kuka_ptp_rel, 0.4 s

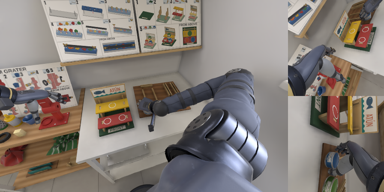R joints 24 85 -61 134 4 -61 47, 408 -390 44, 20 -54 -82, 93 36 0, 74, tips 15 2 124, 21 91 126, 4 91 125, -13 92 122, -27 92 108. L joints 80 23 -68 78 88 -70 -18, 607 17 213, 0 0 -100, -37 93 0, 96, tips 15 12 123, 21 -106 124, 4 -106 125, -13 -107 122, -28 -104 102. Torso joints 738. Base. Head -45 44. Camera 108 -58 593, 51 -51 -70, -71 -71 0

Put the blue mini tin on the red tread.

R: PTP_REL {A1 -0.84, A2 -0.44, A3 -0.55, A4 -2.34, A5 -1.58, A6 2.02, A7 0.86}
R: GRIP(74.2)
